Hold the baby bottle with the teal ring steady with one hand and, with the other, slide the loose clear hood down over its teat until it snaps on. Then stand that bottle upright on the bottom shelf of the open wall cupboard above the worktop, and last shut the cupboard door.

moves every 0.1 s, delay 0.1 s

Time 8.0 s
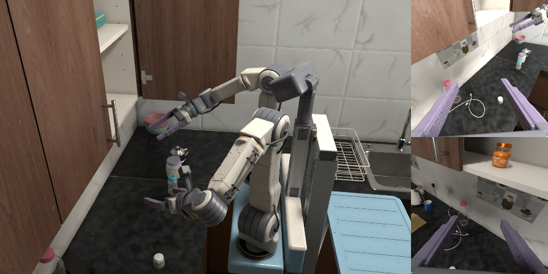C530 R453682571417539459455498589080e561623564 L471673467446544572581506558080e546623478

hold
R500501500 L500501500
R500505500e500505500 L500505500e500505500
R500511500e500511500 L500511500e500511500
R500517500e501518500 L500517500e500518500
R500522500e500523500 L500522500e500523500
R500527500e499526500 L500527500e500526500
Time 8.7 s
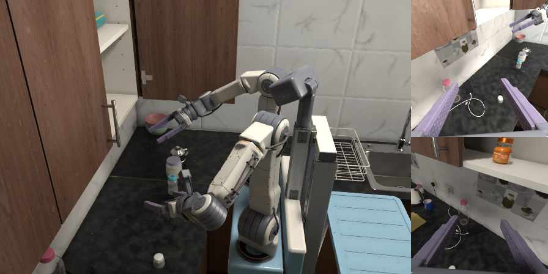C530 R453686571417539459455499589080e561626564 L471677466446544572581506558080e546626478

R500533500e498527501 L500533500e499527499
R500533500e497527502 L500533500e499527499
R500531500e498527501 L500531500e499527499
R500528500e500527500 L500528500e500527500
R500528500e500527500 L500527500e500527500
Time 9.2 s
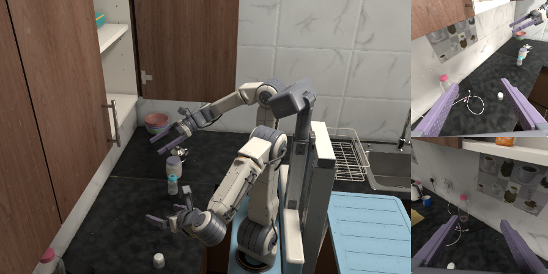C530 R453699571417539459455498589080e561637565 L471690466446544572581506558080e546637478

R500526500e501527500 L500526500e500527500
R500527500e500527500 L500527500e500527500
R500526500e501527499 L500526500e500527501
R500527500e500527500 L500527500e500527500
R500526500e501527499 L500526500e500527501
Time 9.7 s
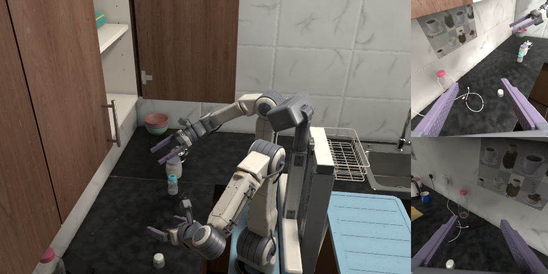C530 R453711571417539459455499589080e560648565 L471701466446544572581506558080e546648478

R500526500e501527500 L500527500e500527500
R500527500e500527500 L500527500e500527500
R500526500e501527500 L500526500e500527500
R500526500e501527500 L500526500e500527501
R500527500e500527500 L500527500e500527500
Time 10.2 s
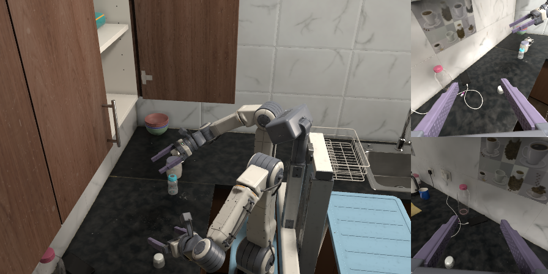C530 R453722571417539459455498589080e561660565 L471712467446544572581506558080e546659478

R500526500e501527500 L501526500e500527501
R500526500e501527500 L501526500e500527500
R501526500e501527500 L500526500e500527500
R501527500e500527500 L500527500e500527500
R500526500e501527500 L500526500e500527500
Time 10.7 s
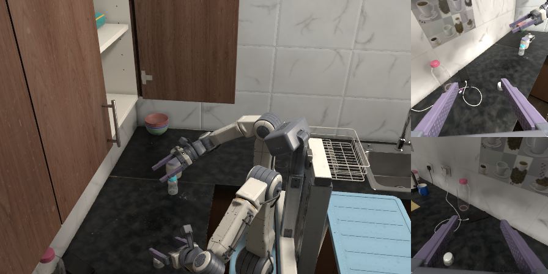C530 R453733571417539459455498589080e561671565 L471723466446544572581506558080e546671478

R500523500e502527499 L500523500e501527501
R500518500e503525498 L500518500e501525502
R500512500e503518498 L500512500e501518502
hold
hold
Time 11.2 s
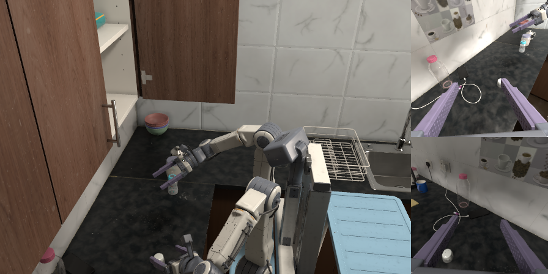C530 R453741571417539459455498589080e561681564 L471731467446544572581506558080e546681478

hold
R502504507500501500500 L498506504500501500500
R504508516500502500500 L496511508499502499500
R508513530499503499500 L493519515498503498500
R511518541499505499500 L490525520497504497500
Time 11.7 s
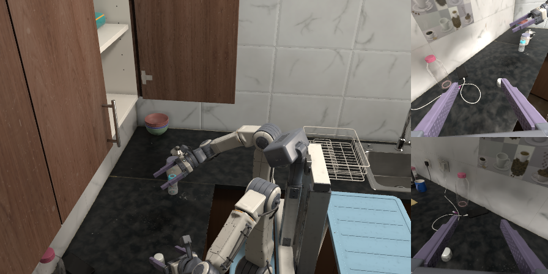C530 R453742574417539460456499590080e561682564 L470733468447544572582506557080e546682478

R514523551498506499500 L488532527497505497500
R516526557498507500500 L486538531496506496500
R519528560498507501500 L486541534495506496500
R520529561498507501500 L486543536495506496500
R522530560498507502500 L487544537495506496500
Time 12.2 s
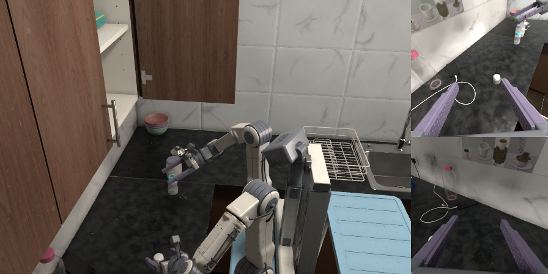C530 R459752596414538467464501593080e552682571 L465748480455551573586504550080e544682475

R522531559498507502500 L488544537494506496500
R523532557499507503500 L489544537493505495500
R524534556499507504500 L491544537493505495500
R525536554499507505500 L493544538493504496500
R525538553499506506500 L495544538492504496500
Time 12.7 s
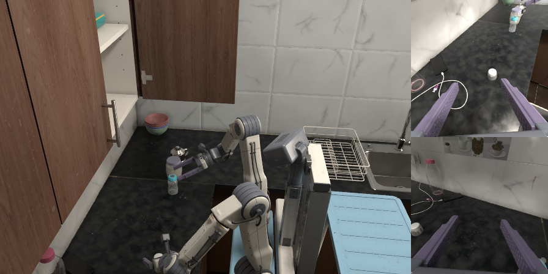C530 R469765620410534474473502596080e545686591 L460766495465560572591502542080e536682472

R525540551499506506500 L497543538492504496500
R524542549499506507500 L498543539491504495500
R523544547499506507500 L499543539491503496500
R521546546499505508500 L500542539491502496500
R519548545499505508500 L501541538492502496500
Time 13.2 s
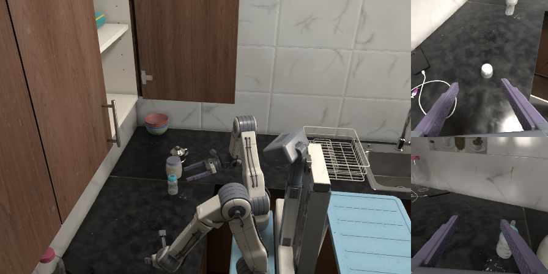C530 R478782641405524481481502598080e545699618 L458784512473570566593501537080e525684473

R516549543500505509500 L502540536492502496500
R510548539500505509500 L501536532493501497500
R504544535500504508500 L499532528495501498500
R495537527500504506500 L498527523497500499500
R487529519500503504500 L497523519
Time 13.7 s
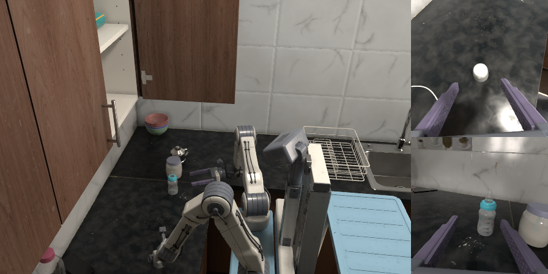C530 R483802658402512487487501599080e548723639 L458800526478578559594500535080e513688481

R483519511501502503500 L498517514499500500500
R484511505 L498512509
L499507505
R495501500 L499503502
hold
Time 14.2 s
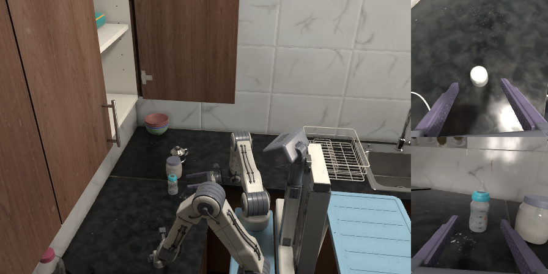C530 R477808662401509489489500599080e544734644 L457806530478578558594500535080e506692485

hold
hold
R493501499 L498506505
R486502498 L496514510
R474504497 L493524517
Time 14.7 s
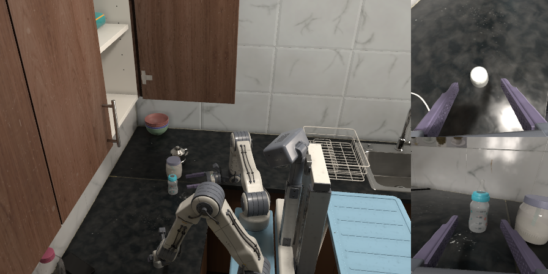C530 R476808662401509489489500599080e544734643 L457807531478578558594500535080e505692485

R467505497 L491530521
R463505496 L492531522
R463505496 L492528520
R467503496 L495521516
R472503497 L496515511
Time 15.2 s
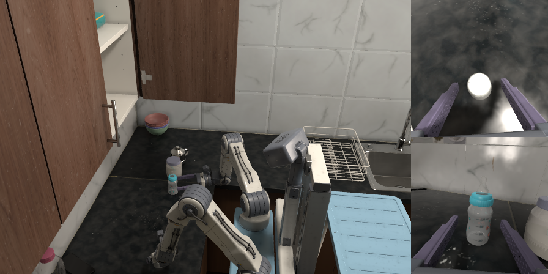C530 R462810660401509489489500599080e534736642 L453818539478578558594500535080e495700492

R479502498 L498508507
R485501499
R491501499
L500500500
hold
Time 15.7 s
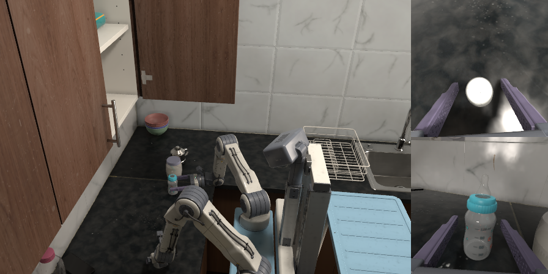C530 R455811659401509489489500599080e528737641 L452821542478578558594500535080e492703495

hold
hold
R500499500500500500460 L500500500500500500460
R500499500500500500460 L500500500500500500460
R500499500500500500460 L500500500500500500460
R500500500500500500460 L500500500500500500490
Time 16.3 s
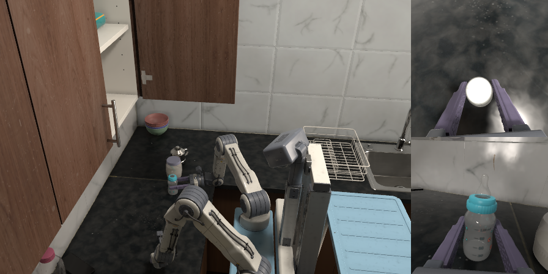C530 R455811659401509489489500599050e528737640 L452821542478578558594500535044e492704495

R501500500500500500490 L500500500500500500490
R501500500500500500490 L500500500500500500490
R500500500500500500490 L500500500500500500490
R500500500 L500500500500500500490
hold
hold
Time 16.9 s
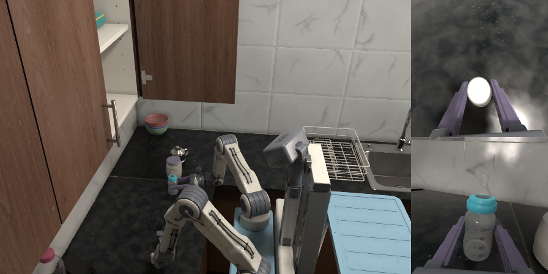C530 R455811659401509489489500599050e528737641 L452821542478578558594500535039e492704495

R500496499 L500496500
R500489496 L500490500
R499482486500498500500 L500481502
R497478471500495500500 L501473504500501500500
R495480455500492500500 L501466509
R495484441500489500500 L501461514500502500500
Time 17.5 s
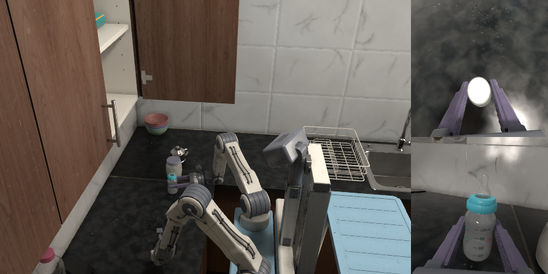C530 R455806655401509487487500599050e527732638 L452817542478578558594500535039e496700494

R495490433499487500500 L502459520500502500500
R495495429499487500500 L502460524500502500500
R496498428500487501500 L502461530500503500500
R496500428500487501500 L502463534500503500500
R497501430500487500500 L503465539500504500500
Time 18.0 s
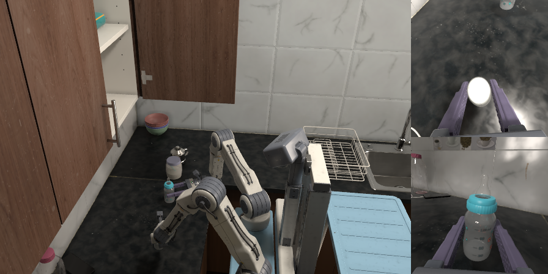C530 R453802629405509471471500596050e521725632 L453800551480578559595500532039e507693494

R498503435500488500500 L503468544500504500500
R499506442500489500500 L504471549500504500500
R500509449500491500500 L504475554501504500500
R500513459500492500500 L504479556501504500500
R500516469500494500500 L504484557501504499500
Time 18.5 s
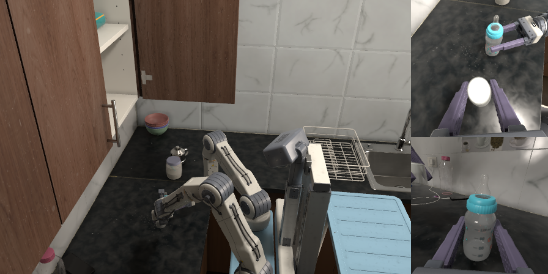C530 R452804602410509456456500590050e512725626 L454787569483579559596501527039e512692498

R500517480 L504488556500504499500
R500515489 L504493554500503500500
R500511495500499500500 L504500547501503500500
L503509539
R500503499 L502516528501502500500
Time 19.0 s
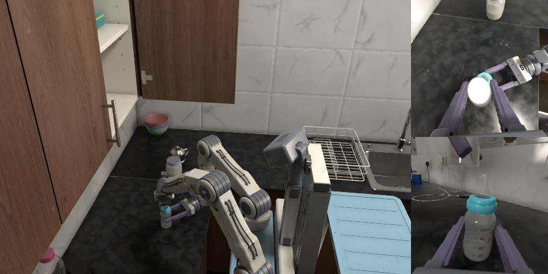C530 R452810594413509452451500587050e507731626 L455783592487579560598500521039e510697509

L501520517
L501520508
L500517502
L501511500
L500506500500500500490
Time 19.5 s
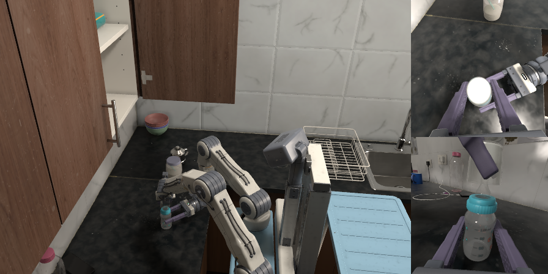C530 R452811593413509451451500587050e507732626 L455790599488578561598500520041e507702515

L500502500500500500490
L500501500500500500490
L500500500500500500490
hold
hold
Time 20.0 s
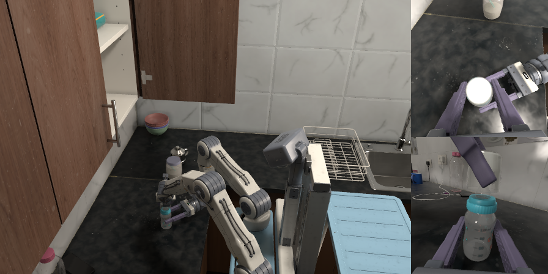C530 R452811594413509451451500587050e507732626 L456792599488578561598500519044e506703515

hold
L500500500
L500502500
L500505501
L500507501
L500507500
L500507500
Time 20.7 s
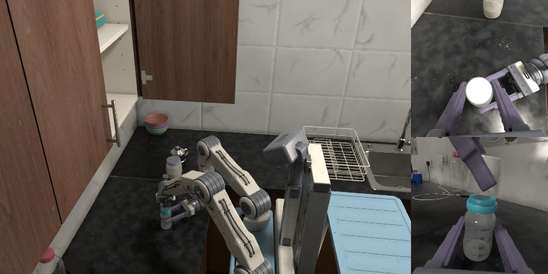C530 R452811594413509451451500587050e507732626 L455793600488578561598500520045e506704516

L500507500
L500507500
L500507500
L500507499
L500507500
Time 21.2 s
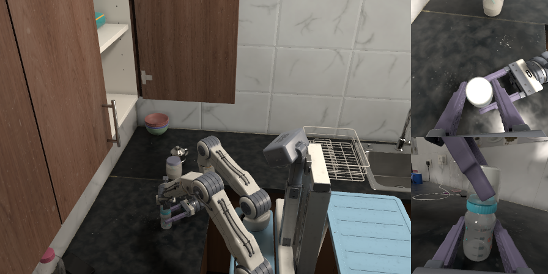C530 R452811594413509451451500587050e507732626 L455796600488578561598500519045e505705517

L500509499
L500511499
L501513500
L501514500
R500500500 L500500500
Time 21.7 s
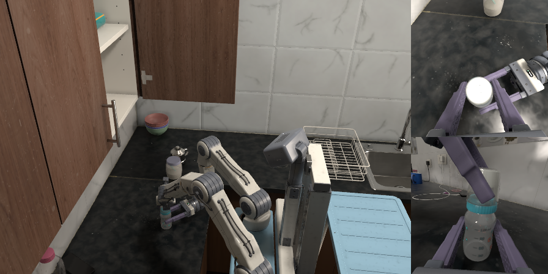C530 R452811594413509451451500587050e507732626 L455796599487578562598500519045e505705517

hold
hold
hold
L501500500500500500500
hold
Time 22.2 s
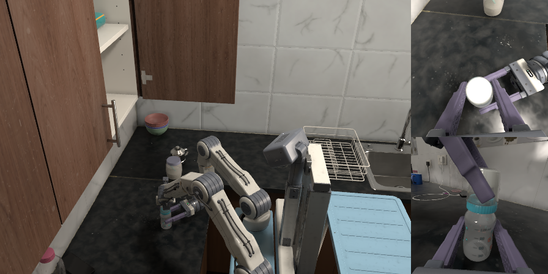C530 R452811594413509451451500587050e507732626 L455796600488578561598500519045e505705517

hold
L501499500499500499500
hold
hold
hold
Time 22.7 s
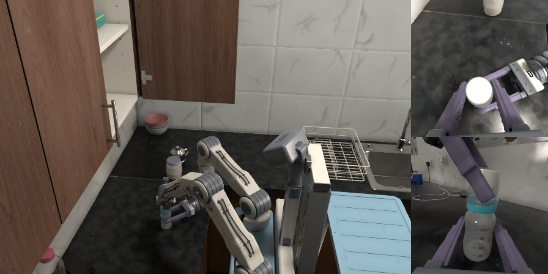C530 R452811594413508451451500587050e507732626 L455796600487578561598500520045e505705517

hold
L500499500500500500535
hold
L500499499
hold
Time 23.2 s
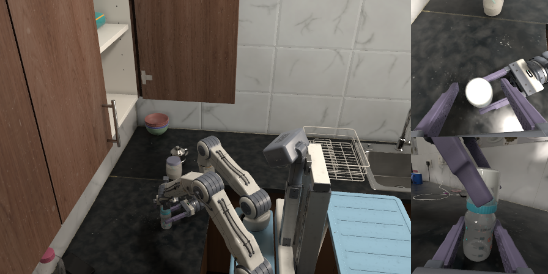C530 R452811594413509451451500587050e507732626 L455796600488578561598500519080e505705517

L500498498
L501492494
L503484487
L506476475501499500500
R499498500 L509471464501498500500
